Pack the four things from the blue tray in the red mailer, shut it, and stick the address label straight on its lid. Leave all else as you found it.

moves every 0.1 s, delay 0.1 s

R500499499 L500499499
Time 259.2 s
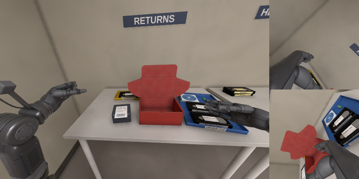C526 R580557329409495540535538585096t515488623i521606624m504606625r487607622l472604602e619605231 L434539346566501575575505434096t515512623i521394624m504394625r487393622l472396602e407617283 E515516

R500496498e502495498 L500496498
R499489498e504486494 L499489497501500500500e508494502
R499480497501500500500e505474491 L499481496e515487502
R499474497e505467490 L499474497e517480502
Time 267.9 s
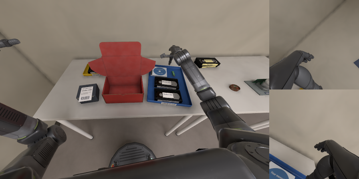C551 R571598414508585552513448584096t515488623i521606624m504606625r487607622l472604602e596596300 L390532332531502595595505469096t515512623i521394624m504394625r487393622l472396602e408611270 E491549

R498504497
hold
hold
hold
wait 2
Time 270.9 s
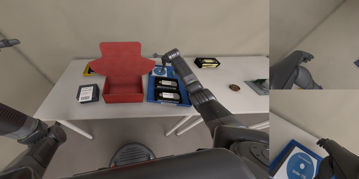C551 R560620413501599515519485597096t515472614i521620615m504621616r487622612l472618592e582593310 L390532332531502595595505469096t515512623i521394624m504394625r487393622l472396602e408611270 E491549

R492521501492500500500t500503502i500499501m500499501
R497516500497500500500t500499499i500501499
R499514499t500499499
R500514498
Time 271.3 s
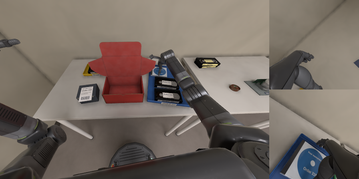C551 R556630414500600502518498598096t515474615i521619615m504621617r487622612l472618592e574591313 L390532332531501595595505469096t515512623i521394624m504394625r487393622l472396602e408611270 E491549

R501513499
R501509499
R501504499
hold
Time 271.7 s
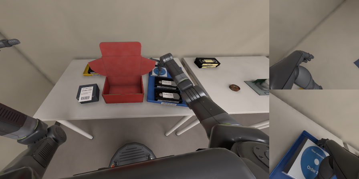C551 R556635413500600502518498598096t515473614i521620615m504620617r487622612l472618592e574592313 L390532332531501595595505469096t515512623i521394624m504394625r487393622l472396602e408611270 E491549

Rt500501501m500499501r500499501
Rt500505503i500496503m500495503r500495504l500496503
Rm500495503
Ri500496503m500495503r500494504l500497503
Rt500501501i500499500m499500500r500494503l500497503
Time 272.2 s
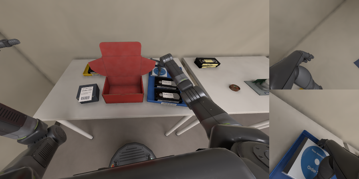C551 R556635414500600502518498598096t515476616i521618617m504617619r488618615l472614594e574592313 L390532332531501595595505469096t515512623i521394624m504394625r487393622l472396602e408611270 E491549

R500499499t500503501i500498501m500499500l500496504
Rt500509504i500495502m500498500r500498501
Rt500514505i500493503m500496501
Rr500498501
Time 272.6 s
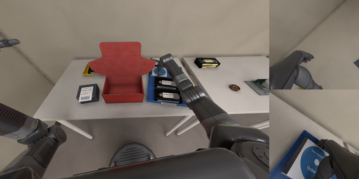C551 R556635414500600502518498598096t516477617i521616618m504616619r487615617l472611598e574592313 L390532332531501595595505469096t515512623i521394624m504394625r487393622l472396602e408611270 E491549

Rt500514504i500492503m500494502r500497501l500497502
Ri500491504
Rt499513504
Rm500494502
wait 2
R500487499
R501476498499499500500
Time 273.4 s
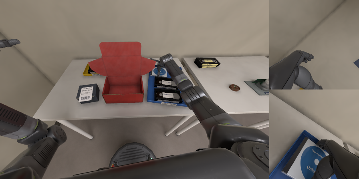C551 R556635414500600503518498598096t516480618i521616618m504615620r487615617l472607600e574592313 L390532332531501595595505469096t515512623i521394624m504394625r487393622l472396602e408611270 E491549

R506467492500495500500
R512468482500490500500
R519473471500485500500t498511504m500493502r501496501
R523478465500481501500e546503477
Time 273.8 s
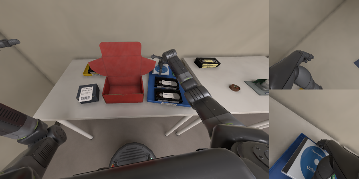C551 R558625410500600502512498599096t516480618i521616618m504615620r487615617l472607600e580591311 L390533332531501595595505469096t515512623i521394624m504394625r487393622l472396602e409611270 E491549

R523482460499479501500
R518482457499478500500t498513504i500493503r500498501
R508482454499479500500
R500482450500479500500
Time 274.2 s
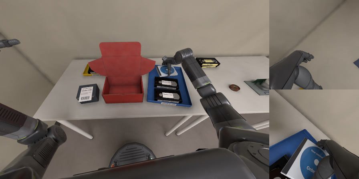C551 R566617396500600502485498599096t515479618i521615619m504615621r488615617l472607600e597593301 L390532332531501595595505469096t515512623i521394624m504394625r487393622l472396602e408611270 E491549

R491481446500479501500
R485482444499478501500
R482482443499479500500
R481482444499479500500
